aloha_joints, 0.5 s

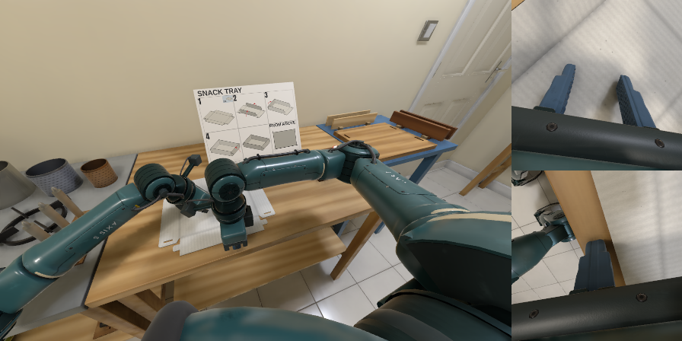R joints 75 30 -82 122 81 -98 10, 332 -74 12, -3 -2 -100, 99 -16 -3, 0. L joints 58 20 -64 100 -124 71 10, 489 -48 17, 30 -50 -81, -86 -51 0, 49. Torso joints 279. Base. Camera 106 -33 420, 73 -30 -62, -39 -92 0
[1.021, 0.357, -1.123, 1.752, -2.158, 1.247, 0.174, 0.45, 1.317, 0.528, -1.434, 2.123, 1.419, -1.711, 0.166, 0.00, 0.279, 0.000, 0.000, 0.000]

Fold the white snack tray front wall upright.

[1.016, 0.353, -1.130, 1.743, -2.158, 1.251, 0.177, 0.45, 1.312, 0.544, -1.417, 2.094, 1.415, -1.694, 0.123, 0.00, 0.278, 0.000, 0.000, 0.000]
